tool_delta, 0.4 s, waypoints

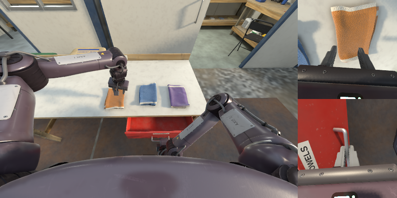R 92 747 170, 0 77 64, 1 64 -77, 8. L -203 522 433, -25 95 18, -96 -26 4, 50. Base. Head 0 54. Camera 1449, 0 82 58, 100 0 0

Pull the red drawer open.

R498548462498499501492 L500500500
